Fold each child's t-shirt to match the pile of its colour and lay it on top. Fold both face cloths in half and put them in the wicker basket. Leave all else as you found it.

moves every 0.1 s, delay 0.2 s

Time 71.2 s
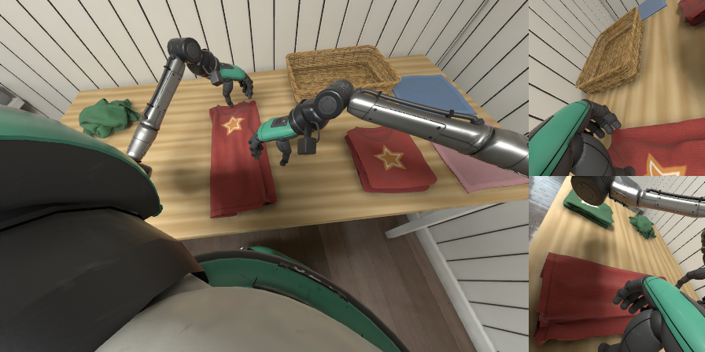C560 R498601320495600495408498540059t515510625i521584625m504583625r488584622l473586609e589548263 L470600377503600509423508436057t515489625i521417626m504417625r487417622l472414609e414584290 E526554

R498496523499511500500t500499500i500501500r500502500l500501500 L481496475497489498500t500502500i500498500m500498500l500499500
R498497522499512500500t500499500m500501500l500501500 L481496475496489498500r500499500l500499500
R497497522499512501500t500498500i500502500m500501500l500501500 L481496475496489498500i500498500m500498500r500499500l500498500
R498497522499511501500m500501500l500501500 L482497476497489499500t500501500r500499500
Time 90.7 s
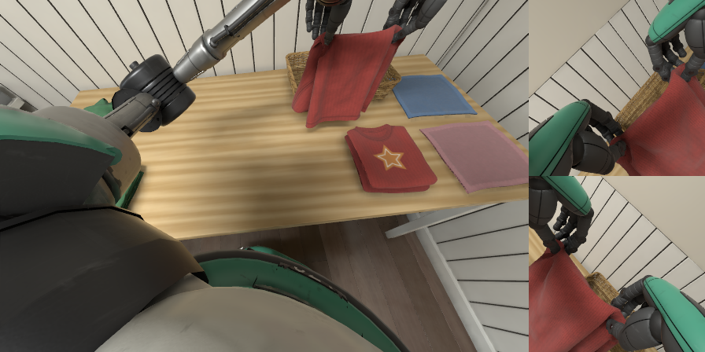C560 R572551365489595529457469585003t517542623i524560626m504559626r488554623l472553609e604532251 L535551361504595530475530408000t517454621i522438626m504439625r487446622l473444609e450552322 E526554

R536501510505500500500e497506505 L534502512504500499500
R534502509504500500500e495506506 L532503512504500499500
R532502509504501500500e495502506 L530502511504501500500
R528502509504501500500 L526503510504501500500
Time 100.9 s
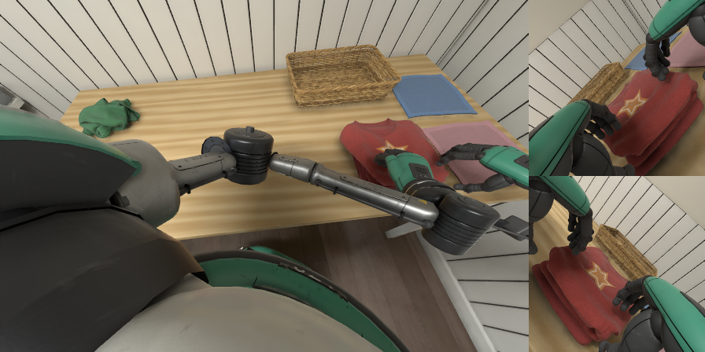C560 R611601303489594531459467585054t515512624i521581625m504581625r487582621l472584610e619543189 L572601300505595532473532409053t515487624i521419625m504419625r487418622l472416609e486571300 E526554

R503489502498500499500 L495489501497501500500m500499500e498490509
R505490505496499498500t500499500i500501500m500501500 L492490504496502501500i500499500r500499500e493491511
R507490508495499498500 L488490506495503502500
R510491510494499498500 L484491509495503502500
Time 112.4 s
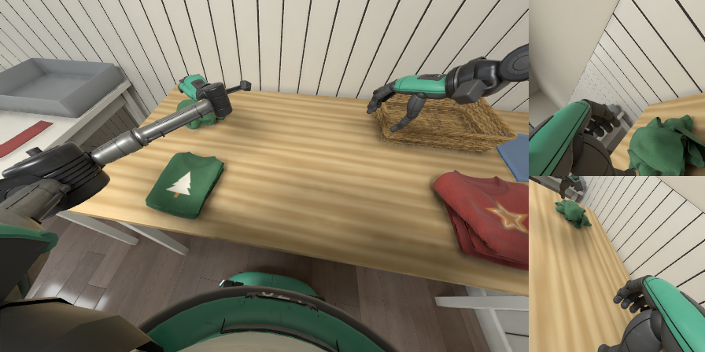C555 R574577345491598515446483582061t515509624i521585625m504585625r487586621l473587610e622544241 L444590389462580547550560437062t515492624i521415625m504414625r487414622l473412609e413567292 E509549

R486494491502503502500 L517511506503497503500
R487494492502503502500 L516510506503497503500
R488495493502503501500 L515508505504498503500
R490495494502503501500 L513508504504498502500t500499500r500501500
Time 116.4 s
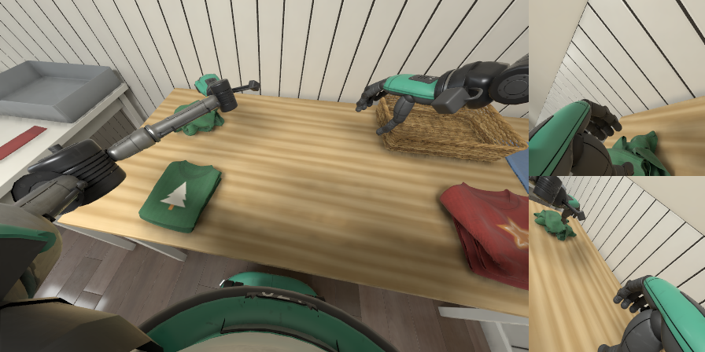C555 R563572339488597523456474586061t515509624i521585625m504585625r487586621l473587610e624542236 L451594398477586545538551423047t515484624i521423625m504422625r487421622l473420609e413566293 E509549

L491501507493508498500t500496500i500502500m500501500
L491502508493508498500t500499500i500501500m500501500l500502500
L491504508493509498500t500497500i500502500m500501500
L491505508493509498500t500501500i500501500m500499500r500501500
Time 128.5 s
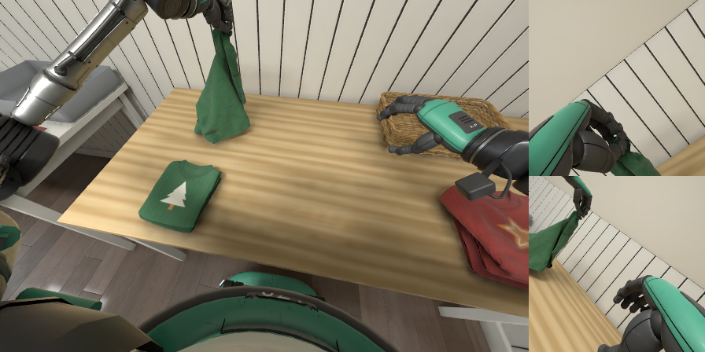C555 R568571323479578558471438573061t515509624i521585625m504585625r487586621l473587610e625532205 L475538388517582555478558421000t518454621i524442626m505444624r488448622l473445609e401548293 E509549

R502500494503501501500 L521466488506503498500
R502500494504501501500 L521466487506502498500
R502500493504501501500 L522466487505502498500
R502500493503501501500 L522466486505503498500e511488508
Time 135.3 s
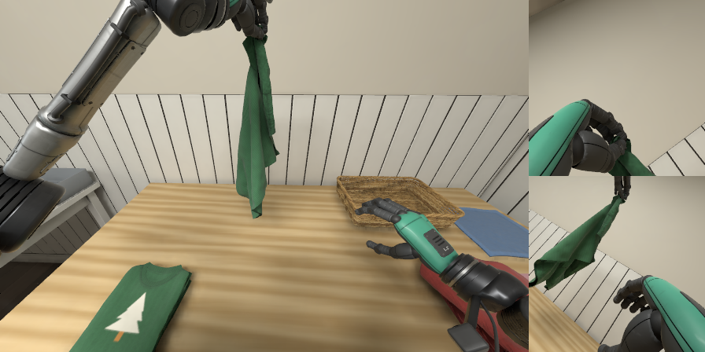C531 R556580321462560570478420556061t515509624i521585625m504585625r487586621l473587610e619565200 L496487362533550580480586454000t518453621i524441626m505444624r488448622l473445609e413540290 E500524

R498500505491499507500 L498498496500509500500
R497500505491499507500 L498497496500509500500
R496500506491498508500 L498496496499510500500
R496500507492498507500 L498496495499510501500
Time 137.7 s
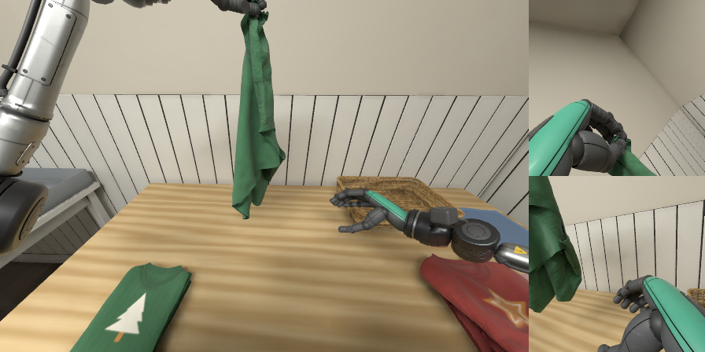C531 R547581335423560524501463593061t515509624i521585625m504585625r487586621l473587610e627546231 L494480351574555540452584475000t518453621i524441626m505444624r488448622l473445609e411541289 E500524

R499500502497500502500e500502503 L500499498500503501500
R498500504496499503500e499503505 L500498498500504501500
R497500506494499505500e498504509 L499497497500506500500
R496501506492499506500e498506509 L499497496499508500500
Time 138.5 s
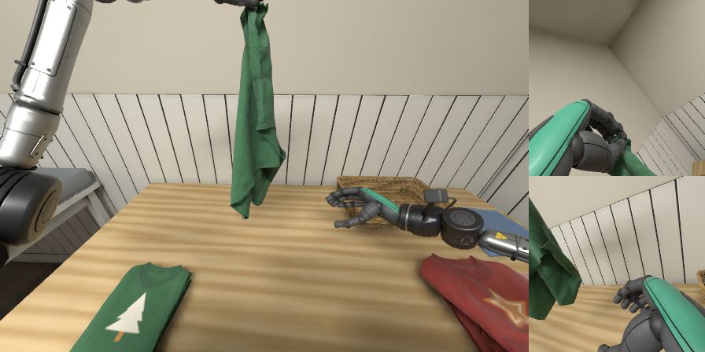C531 R544582338415551512501480598061t515509624i521585625m504585625r487586621l473587610e626548237 L493479348579556525447583483000t518453621i524441626m505444624r488448622l473445609e416539291 E500524

R497500505491499506500e497500511 L499498497499509500500
R497501505491499506500e497498511 L499498497500509501500
R498501504491498507500e497498511 L500498498500510501500
R499501503493499506500e498499508 L500498499499508501500
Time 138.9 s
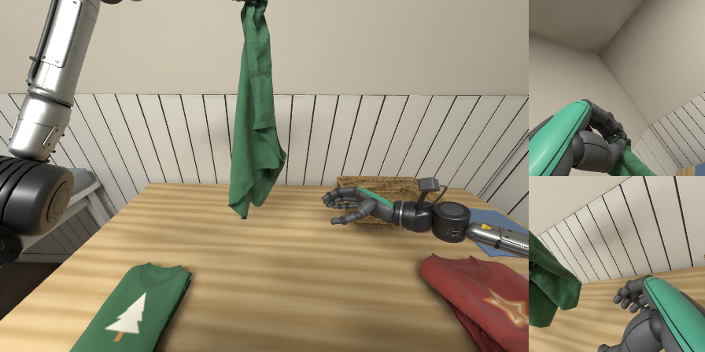C531 R543582341410543504501493600061t515509624i521585625m504585625r487586621l473587610e625547242 L493478346581557514444582491000t518453621i524441626m505444624r488448622l473445609e420536293 E500524

R499500501496500503500e499498504 L500499499
Re499500500 L499499499500501500500
Re499501499 L499499499
Re499501499
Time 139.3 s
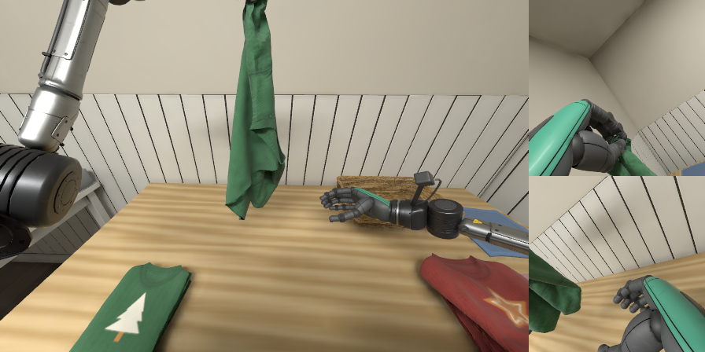C531 R542582341407537500500500600061t515509624i521585625m504585625r487586621l473587610e624547244 L493477346582557508443582494000t518453621i524441626m505444624r488448622l473445609e423534293 E500524

hold
hold
hold
hold
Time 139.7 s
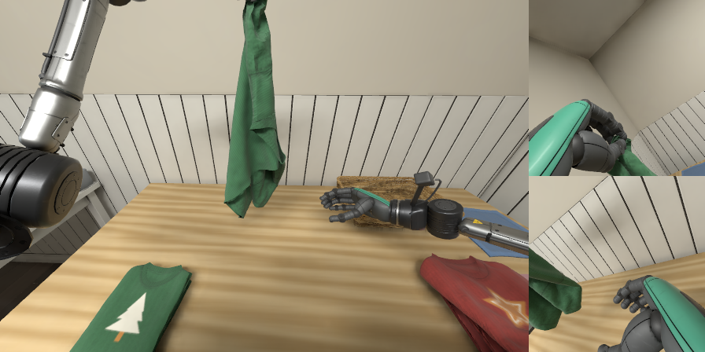C531 R542582341407538500500500600061t515509624i521585625m504585625r487586621l473587610e624547244 L493477346582557508443582494000t518453621i524441626m505444624r488448622l473445609e423534293 E500524

hold
hold
hold
hold
hold
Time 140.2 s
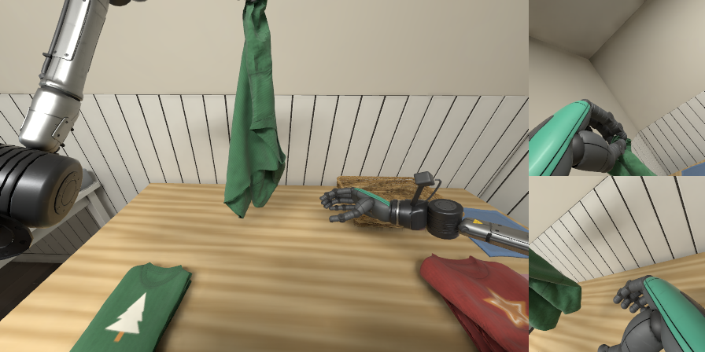C531 R542582341407538500500500600061t515509624i521585625m504585625r487586621l473587610e624547244 L493477346582557508443582494000t518453621i524441626m505444624r488448622l473445609e423534293 E500524

hold
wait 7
R498499498502502506500t500501500i500499500m500499500r501499500
R496499497504505511500t500503500i500497500m500498500r501497500l500499500
R496499496505507513500t500504500m500499500l500497500
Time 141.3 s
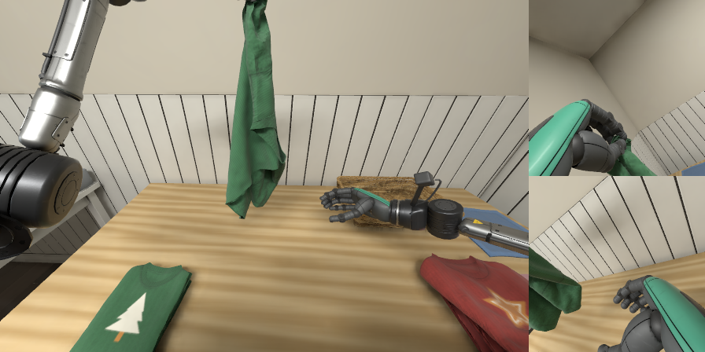C531 R542582341406535501501499600061t515509624i521585625m504585625r487585621l473587610e624548243 L493477346582557508443582494000t518453621i524441626m505444624r488448622l473445609e423534293 E500524

R495499495505507513500t501511499i500495500m500498500r500496500l500496500
R494499495505508513500t500502500i500498500m500497500
R493499495505508513500t500507500i500495500r500497500l500497500
R492500495504508513500t499499500i500498500l500500499
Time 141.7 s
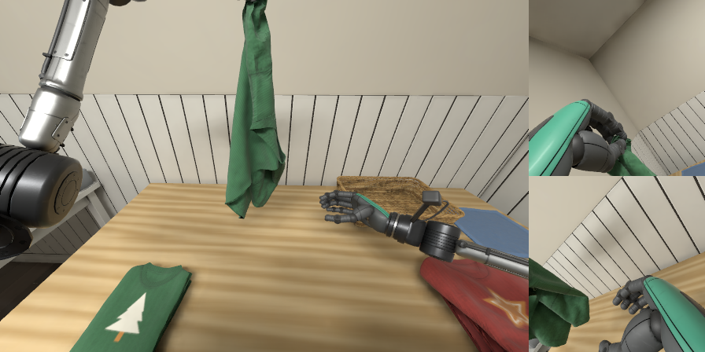C531 R540581339402516513512493599050t516517624i521580625m504582625r488581621l473583610e624553240 L493477346582557508443582494000t518453621i524441626m505444624r488448622l473445609e423534293 E500524

R492500495504508513500t500501500i500497500m500496500r500497500l500497500
R492499495505507513500t500503500i500498500m500499500
R491499496505507513500t500501500m500499500e496514505
R490499496504508513500r500497500l500497500
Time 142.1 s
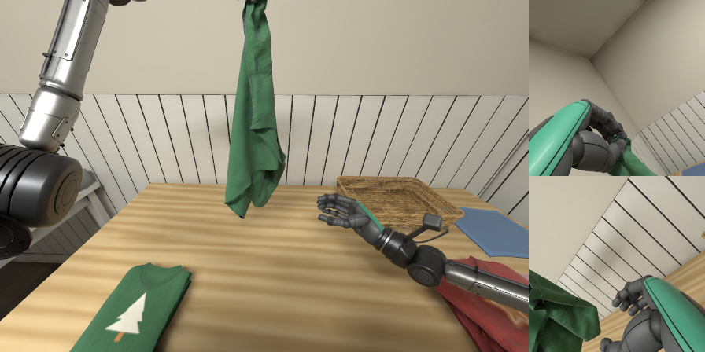C531 R536580337403496523524490597046t515517624i521577625m504579625r488578621l473580609e623560239 L493477346582557508443582494000t518453621i524441626m505444624r488448622l473445609e423534293 E500524

R490499496504508513500t500507499i500496500m500497500r500496500l500496500
R489499497504507513500t500501500i500498500m500498500r500499500l500500499
R489498498504507512500t500502500i500497500m500496500r500497500l500497500
R489498498504506510500i500498500m500496500
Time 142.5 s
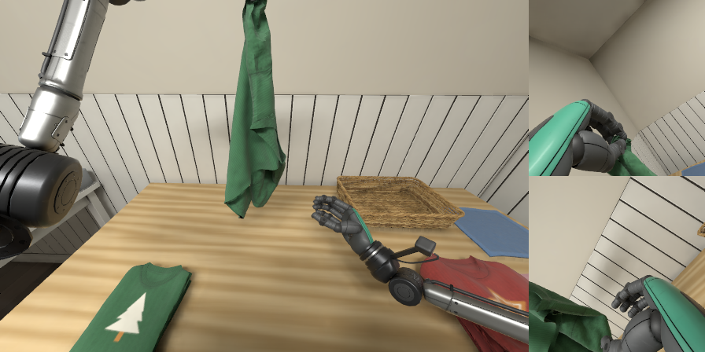C531 R531579336409476533536490593039t515522624i521574625m504577625r488575621l473577609e620568242 L493477346582557508443582494000t518453621i524441626m505444624r488448622l473445609e423534293 E500524

R488496499503505509500t500501500i500497500m500496500r500496500l500496500
R486494499503505509500t500499500i500500501m500499500
R485493499503505509500t500507499i500497499m500499500r500498500l500498500
R485493499503504508500t500500501i500498500m500499501
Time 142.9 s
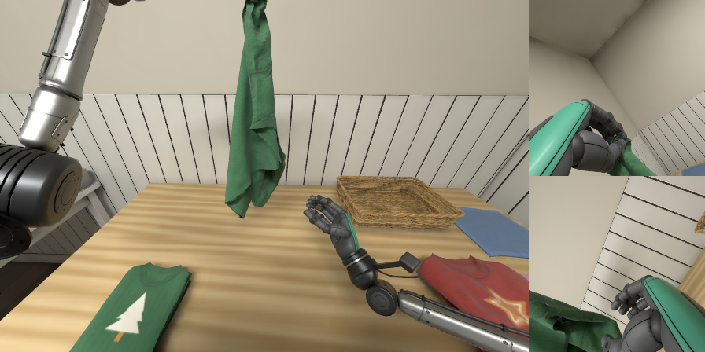C531 R526577336416461539545491589036t515521624i521572625m504573625r488572621l473574609e615577245 L493477346582557508443582494000t518453621i524441626m505444624r488448622l473445609e423534293 E500524

R484491500503504508500t500502500i500497499m500500501r500498500l500498500
R483490500503505509500t501510498i500493499m500497499
R483490499503505509500t500502500i500498500m500495500r500498500l500498500
R484491499503505508500t500503499m500498499
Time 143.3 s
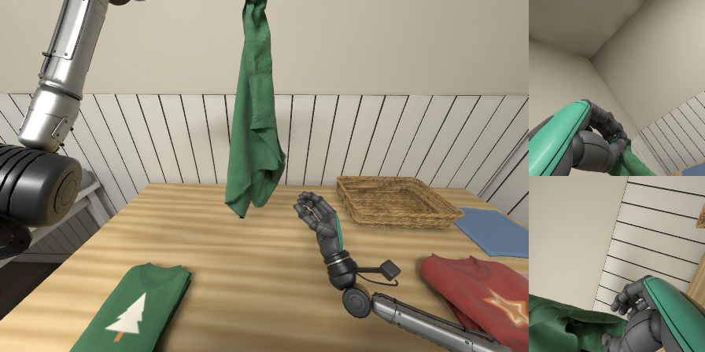C531 R520573336425449542552494585030t515526624i521568625m504572625r488570621l473572609e608586249 L493477346582557508443582494000t518453621i524441626m505444624r488448622l473445609e423534293 E500524

R485492500503504508500t499497501i500501501m500499500l500498500
R486492500503504508500r500499500e479515510
R487492499503505508500t500505499i500497499m500498500r500498500l500498500e478514509
R489494499503505509500t500501501i500499500m500496501e478514507
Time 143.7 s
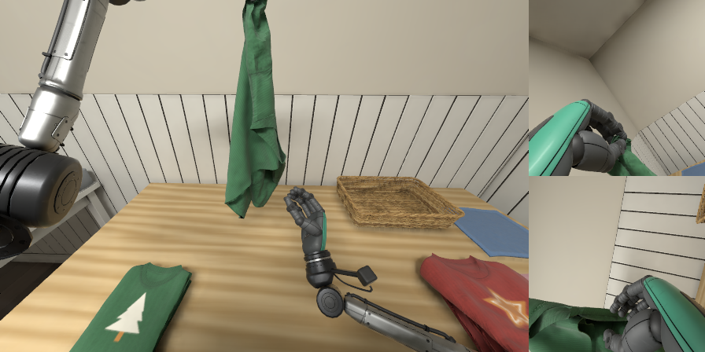C531 R513569336434439544558496582027t515527624i521567625m504569625r488568621l473570609e599594253 L493477346582557508443582494000t518453621i524441626m505444624r488448622l473445609e423534293 E500524

R491496499503504508500t501505499i500497499m500499500
R495498500501503505500t500498501i500501501m500499500
R499499500500501502500m500499500
hold
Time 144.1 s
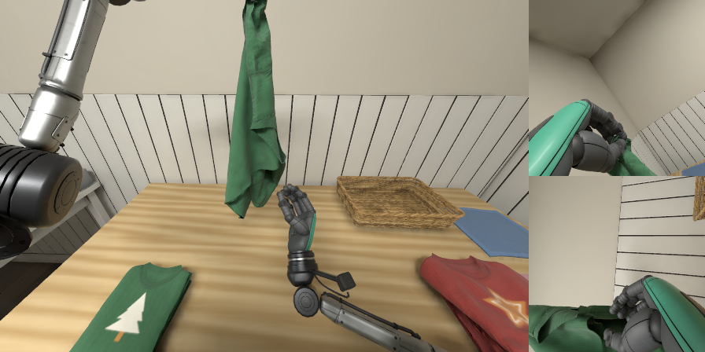C531 R510567336444430545563500578021t515531624i521564625m504567625r488567621l473568609e591599255 L493477346582557508443582494000t518453621i524441626m505444624r488448622l473445609e423534293 E500524

hold
R496498502i500499500m500499500r500499500
R491496504t500501500i500498500l500499500
R487494505i500499500
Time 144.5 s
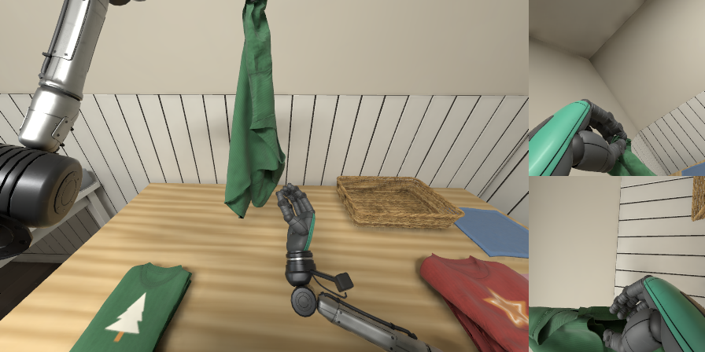C531 R509566336444430545563500578023t515528624i521566626m504566625r488566621l473568609e590599255 L493477346582557508443582494000t518453621i524441626m505444624r488448622l473445609e423534293 E500524

R486493506i500499500
R486492507
R486492507i500499500r500499500l500499500
R489492505m500499500
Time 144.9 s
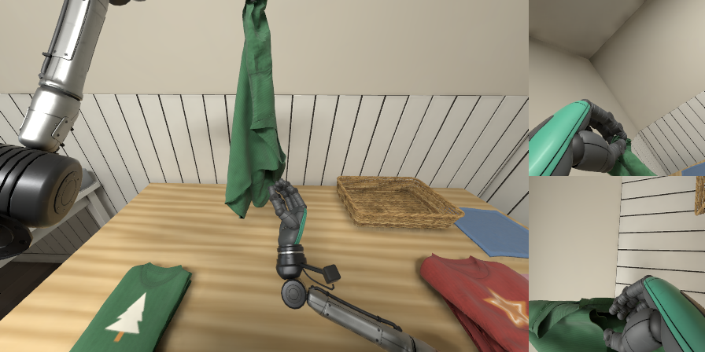C531 R504563339444430545563500578021t515529624i521565626m504565625r488566621l473568609e585601259 L493477346582557508443582494000t518453621i524441626m505444624r488448622l473445609e423534293 E500524

R493492504
R496491502
R498491501
R499490500
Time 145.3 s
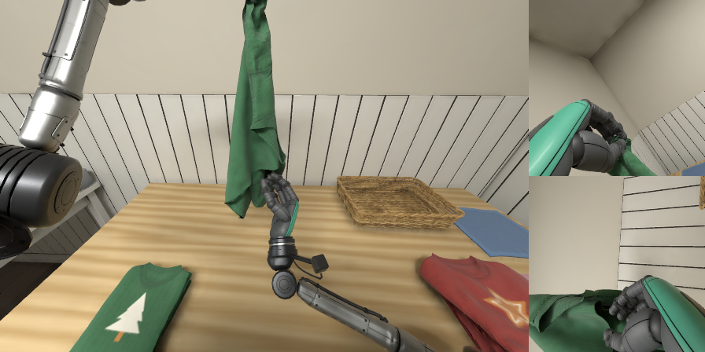C531 R500560341444430545563500578020t515529624i521564626m504564625r488565621l472567609e581601261 L493477346582557508443582494000t518453621i524441626m505444624r488448622l473445609e423534293 E500524

R500490500e502496504
R500489500
R500489500
R500489500
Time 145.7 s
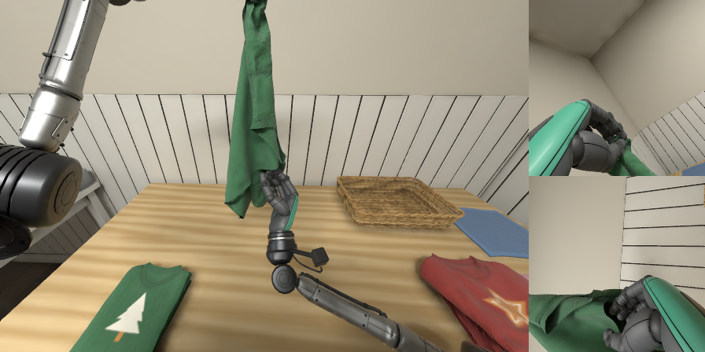C531 R500556341444430545563500578020t515529624i521564626m504564625r488565621l472567609e581600262 L493477346582557508443582494000t518453621i524441626m505444624r488448622l473445609e423534293 E500524

R500489500
R500490500
R500491500
R500493500
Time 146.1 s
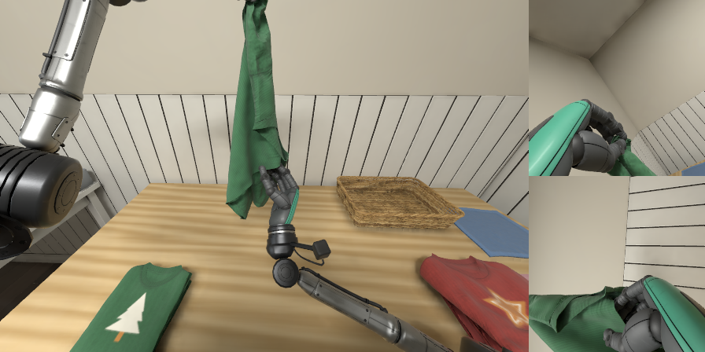C531 R500551341444430545563500578020t515529624i521564626m504564625r488565621l472567609e581600263 L493477346582557508443582494000t518453621i524441626m505444624r488448622l473445609e423534293 E500524

R500494500
hold
hold
hold
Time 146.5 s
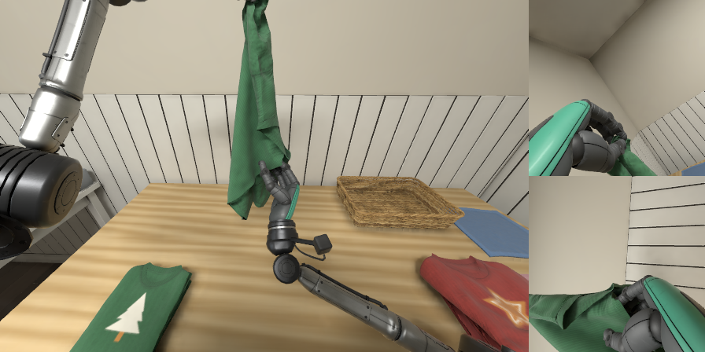C531 R500549341444430545563500578020t515529624i521564626m504564625r488565621l472567609e581599264 L493477346582557508443582494000t518453621i524441626m505444624r488448622l473445609e423534293 E500524

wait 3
Ri500499500r500497500l500497500
R500499500t500505499i500496499m500499500r500493500l500493500
Rt500503500i500497500m500497500r500498500l500497500
R501499500t500505499i500496499m500499500r500496500l500496500
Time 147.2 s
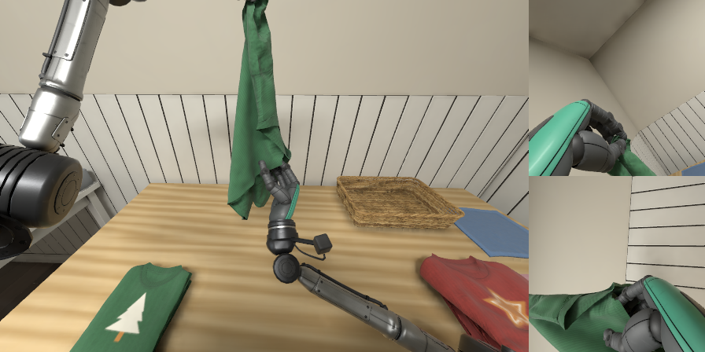C531 R500549341444430545563500578019t515530624i521563626m504564625r488562621l472564609e581599264 L493477346582557508443582494000t518453621i524441626m505444624r488448622l473445609e423534293 E500524

Rt500499500i500500501r499500500l500499500
Rt500502500i500498500m500499500r500498500
Rt501509498i500495499m500497499r500497500l500497500
R500499500t500501501i500498500m500497500r500499500l501500500
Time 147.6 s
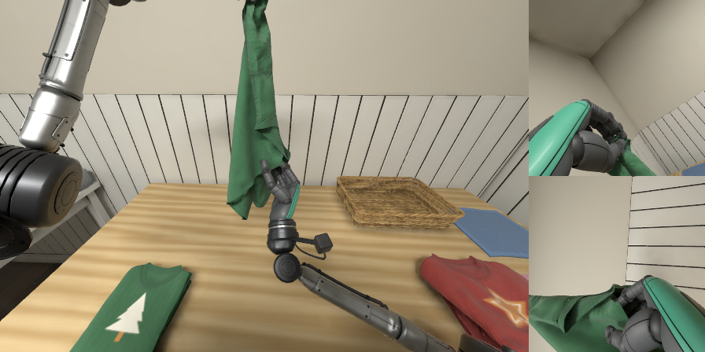C531 R500549341444430545563500578014t515533624i521560626m504563625r487559621l472561609e581599264 L493477346582557508443582494000t518453621i524441626m505444624r488448622l473445609e423534293 E500524

Rt500503499i500497499r500497500l500497500
Rt499496501i500502500m500501500r500499500
Rt500499500i500501500m500499500l500499500
R501499500t500504499i500498499r500497500l500498500
Rt500501500i500499500m500497500r500501500l500501500
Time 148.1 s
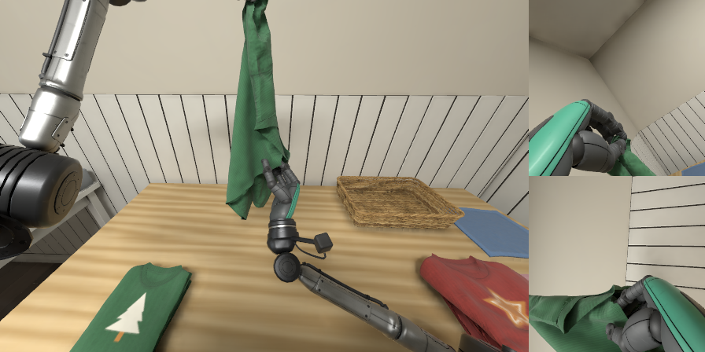C531 R500549341444430545563500578009t515536624i521558625m504560625r488556621l472558609e581599264 L493477346582557508443582494000t518453621i524441626m505444624r488448622l473445609e423534293 E500524

Rt500504499i500498499m500499499r500498500l500499500
R500500500t500497501i500503501m499500500r500501500l500501500
Rt500501500i500501500m500499500r500499500l500499500
Rt501509497i500496499m500497499r500498500l500498500
Rt502518493i499490497m501495498
Rt499496502i500502501m500501501r500501500l501500500
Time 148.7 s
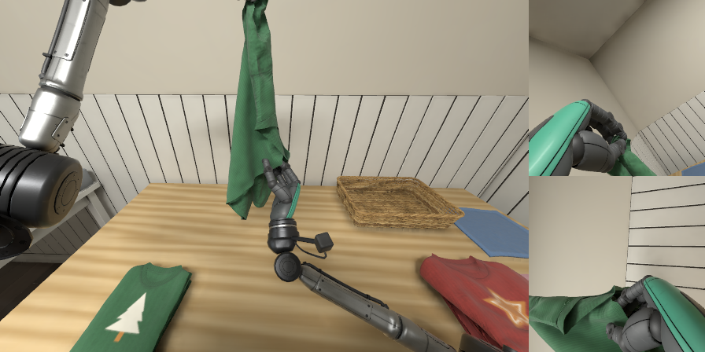C531 R500549341444430545563500578005t515538623i521557625m504558625r488555621l472557609e581599264 L493477346582557508443582494000t518453621i524441626m505444624r488448622l473445609e423534293 E500524

Rt500497501i500501500m500502501r500501500
Rt501505499i500496499m500499500r500499500l500499500
Rt502513495i500492497m500496498r500497500l500498500
Rt502516493i500491497m500495498
Rt503526486i499485493m500493497
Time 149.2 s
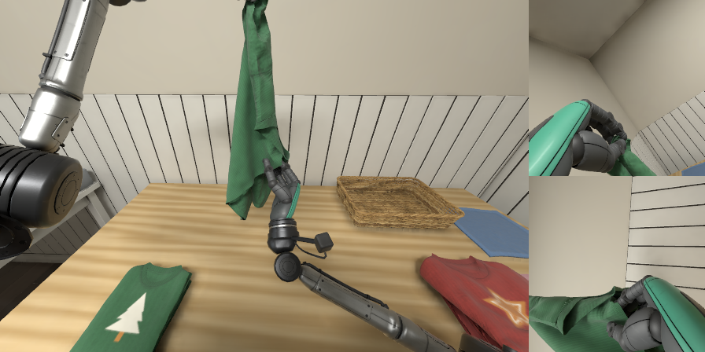C531 R500549341444430545563500578000t516542623i521556625m504556624r488554621l473556609e581599264 L493477346582557508443582494000t518453621i524441626m505444624r488448622l473445609e423534293 E500524

R501499500t504527485i498484493m500493497
hold
Rt505524487
Ri501483493l500499500
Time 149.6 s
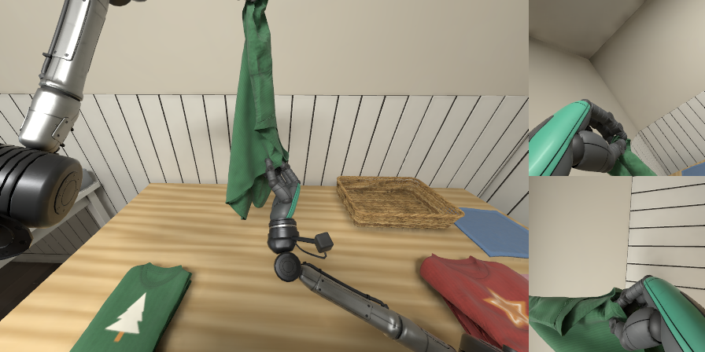C531 R500548342444430545563500578000t514546621i519555624m504554624r488552621l473554609e581599264 L493477346582557508443582494000t518453621i524441626m505444624r488448622l473445609e423534293 E500524

hold
Rt506524487m501493497r500499500
hold
hold
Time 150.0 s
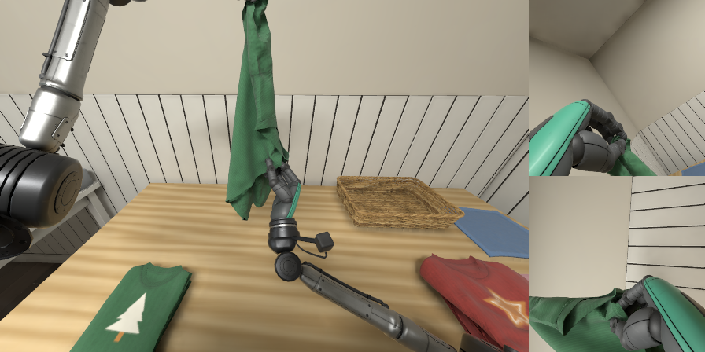C531 R500548342444430545563500578000t514546621i519555625m503554624r488552621l473553609e581599264 L493477346582557508443582494000t518453621i524441626m505444624r488448622l473445609e423534293 E500524

Rt505525487
hold
Rm501492497l500499500
Ri501482492
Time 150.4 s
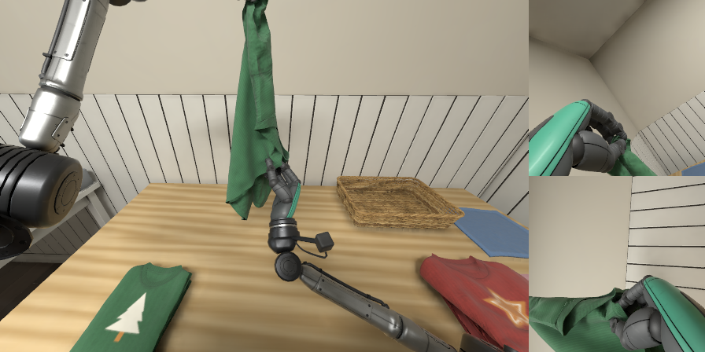C531 R500548342444430545563500578000t514547621i519556625m504555624r488551621l473553609e581599264 L493477346582557508443582494000t518453621i524441626m505444624r488448622l473445609e423534293 E500524

R500499500 L500499501
R499495502501498499500t505525486r500499500 L498501506500496500500
R499491504502496499500m500491496 L496503511500491500500
R499489505502495498500 L494504517500489500500
R499488505502494497500 L493504522500489500500
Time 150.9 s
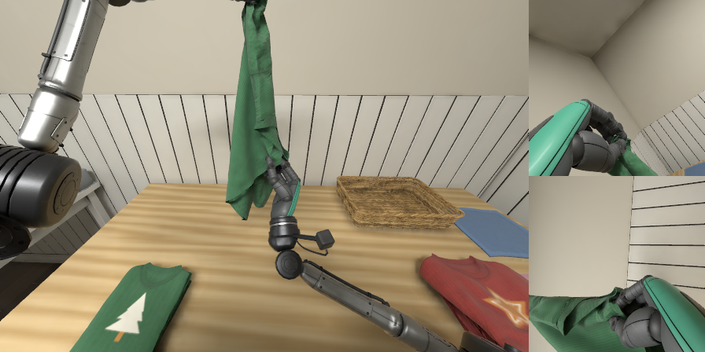C531 R500546342442430542560498580000t515548621i523554625m504555625r488550621l473552609e582598265 L492478349581557513444582491000t518453621i524441626m505444624r488448622l473445609e421535293 E500524

R499485505503492497500 L493506525500489500500
R500485506503492497500l500499500 L493507526500489500500
R500484506502492496500e513484508 L492507527500489500500
R500483505502491495500 L491508526501489500500
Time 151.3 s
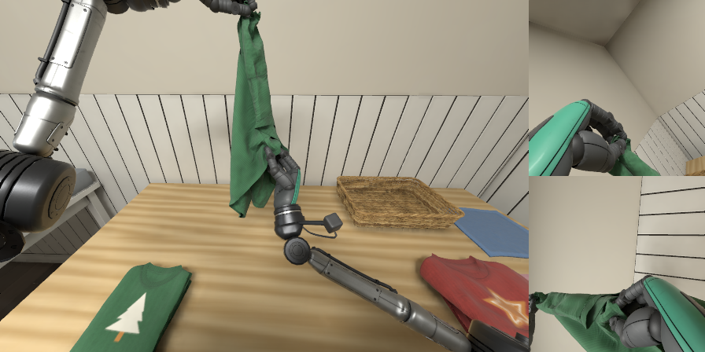C531 R499541344435431533552493585000t515548621i523555625m503555625r488550621l473552609e586594267 L489481360578557526446582481000t518453621i524441626m505444624r488448622l473445609e420535293 E500524

R500482505502491495500 L492508524501489500500
R501482505502491495500 L494509522500490500500
R501481504502491495500 L494511520500490500500
R502481503501491494500 L494513518500490500500
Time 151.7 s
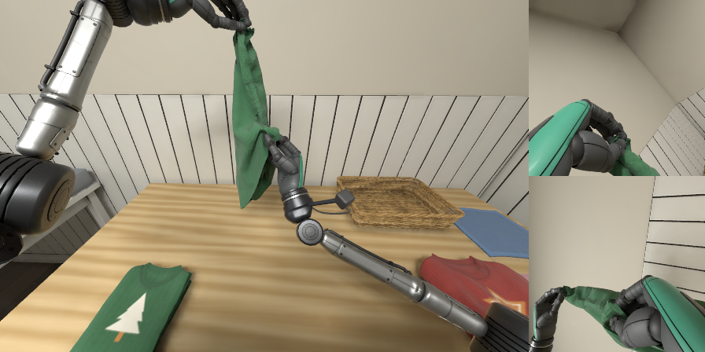C531 R499534346427435522539487591000t515549621i523555625m503555625r488550621l473551609e591587270 L486484371573557538450582473000t518453621i524441626m505444624r488448622l473445609e420536293 E500524

R502481502500491494500 L495514517500491500500
R502480501500491494500 L495516518500491500500
R503481501500491493500 L495518518500490501500e492508497
R504481501499491493500 L495519516500490501500
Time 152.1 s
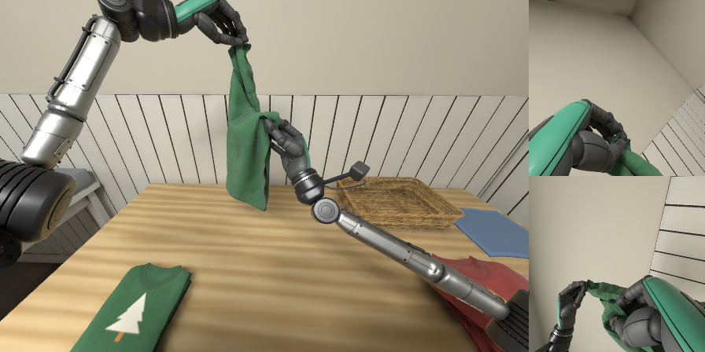C531 R499526347419442511525483595000t515549621i523555625m503555625r488550621l473551609e596580272 L483491379567557547454582466000t518453621i524441626m505444624r488448622l473445609e418540292 E500524

R505481499499492493500i497483492 L496520513500491500500
R506481498499493493500 L496520511501491500500
R506482498498493493500i495484493 L498520508500491500500
R507482497498493493500i493487494 L499520505500491500500
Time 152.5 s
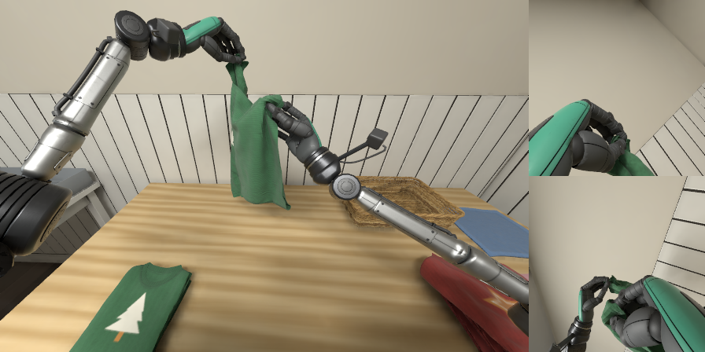C531 R501518346413451502512483598000t515549621i527551624m503555625r488550621l473551609e601573272 L481500386559557557459582460000t518453621i524441626m505444624r488448622l473445609e414544291 E500524

R508483496497494493500 L501520501499492500500
R508484496497495493500i498484493 L501520499499493501500
R508484495497495493500 L502522498499493501500
R508485495497495493500 L503524499498493501500
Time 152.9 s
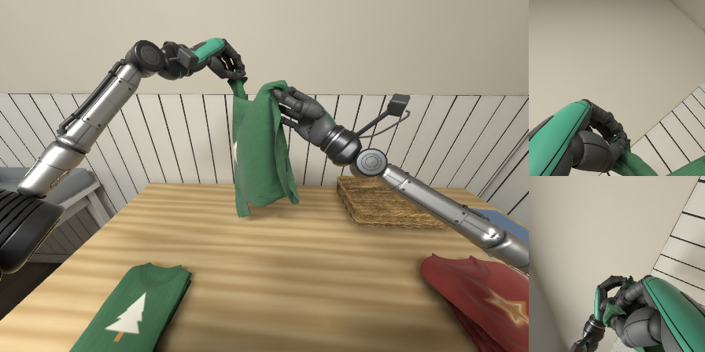C531 R504511345408460495501487599000t514550620i523553625m503555625r488550621l473551609e606566271 L481509387552558563463581455000t518453621i524441626m505444624r488448622l473445609e410549289 E500524

R508486495497496493500m502490495r500499500 L504524499498494501500
R509487494497497494500 L503524498498494502500e495509496
R509488494497497494500e507489495 L504523498498493502500e496510496
R508488493497497494500e505491496 L504521498498493501500i496520492
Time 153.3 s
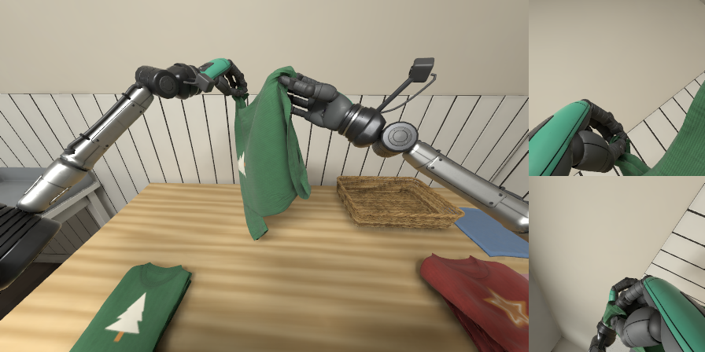C531 R508506342405469492494492599000t514550620i523553625m504555625r488549621l473551609e610559269 L482519387544561566467580449000t518453621i524441626m505444624r488448622l473445609e407554287 E500524

R508490494497498495500 L503519498498494501500
R508490494497499496500 L503515498499494501500m500508497
R507492494497499496500i497483492 L503512499498493502500i499521491
R506493495498499496500 L502506499498494501500
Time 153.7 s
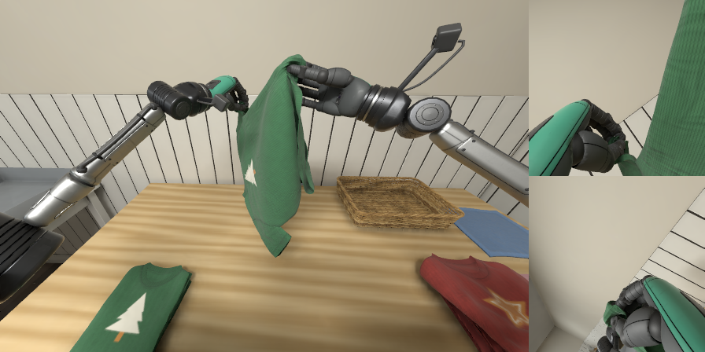C531 R511502340403476490491497600000t514550620i523554625m504555625r488549621l473551609e612555267 L483528387537563569471578444000t517453621i520441626m504444624r488448622l473445609e408559286 E500524

R504495497499499498500 L501503499499496501500r500501500l499501500
R501498499
Lt500483492i496516494m500505498r500499500l500499500
Lt497499499i497507497m500500499r500495500l500495500
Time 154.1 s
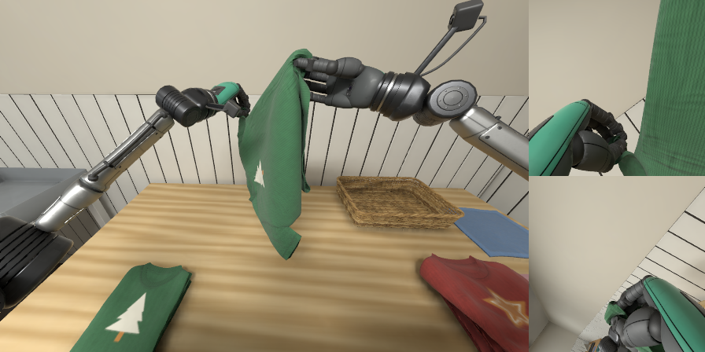C531 R513500339403479490489499599000t514550620i521554625m504556625r488549621l473551609e613553266 L483530386531564570473576441000t519453621i524441626m504445624r488448622l472446609e409561286 E500524

Lt497513503i498499499m500495501r500493499l501494500
Lt497515503i499499499m500494501r500492500l500494500
Lt497515503m500495501l500495500
Lt499508501
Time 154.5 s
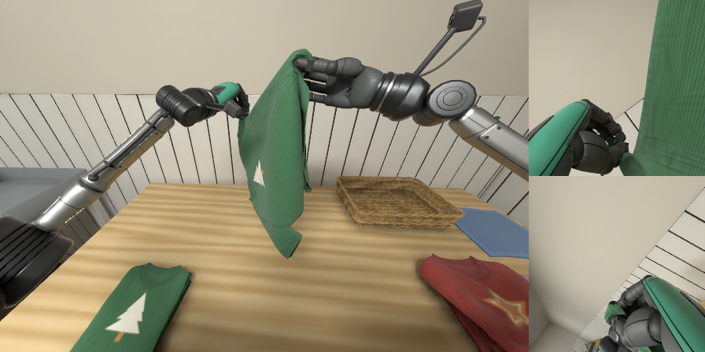C531 R513500339403479489489499599000t513550620i521554625m504556626r488549621l473551609e613553266 L483530386531565570473576441006t516462623i521441625m504441625r488442621l473440609e409560286 E500524

Lt500501500m501500500
Lt500501500i500497500m500498500r500497500l500497500
Ll500497500
L499500500t500501500
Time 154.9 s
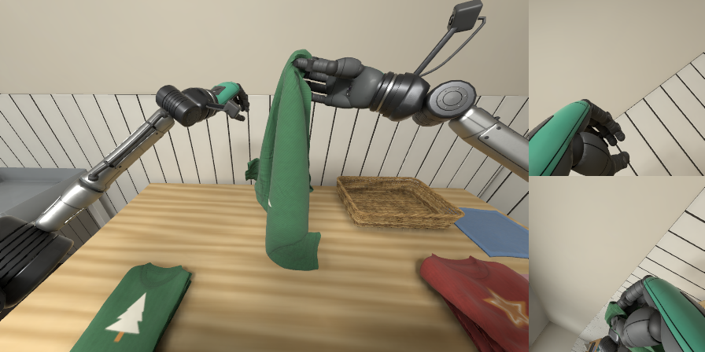C531 R513500339403479489489499599000t513550620i521554625m504556626r488549621l473551609e613553266 L483530386531565570473576441015t515469624i521439625m504439625r488438622l473437609e409560286 E500524

Lm500499500
Lt500502500i500497500m500497500r500498500l500498500
Lt500503500i500497500m500497500r500497500l500497500
L499499499
